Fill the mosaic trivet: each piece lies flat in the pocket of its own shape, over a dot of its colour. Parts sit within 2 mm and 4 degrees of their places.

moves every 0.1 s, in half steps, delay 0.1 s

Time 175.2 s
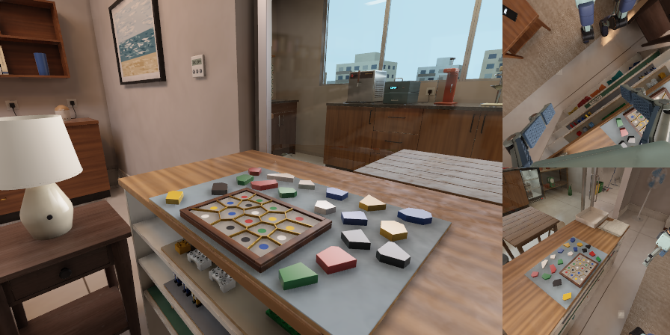C517 R451500275500600500470500595138e377387292

hold
B502498502
B509495507
B518489514
B528484520
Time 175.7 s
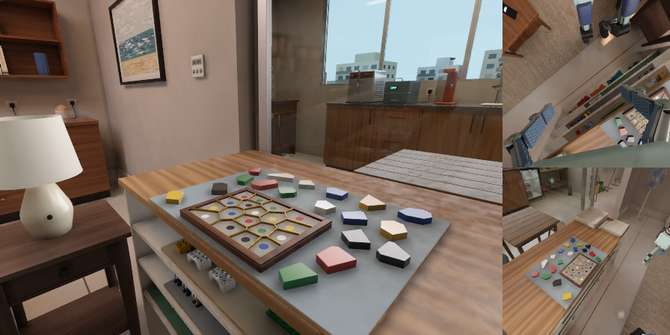C517 R455500276500600500468500595138e381387292

B536479526
B542475531
B549472537
B553470540
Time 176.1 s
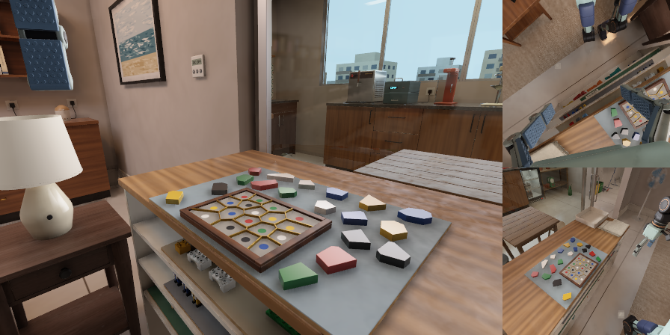C517 R474500281500600500461500592138e395387292

B556468542
B558467543
B559466544
B558467543
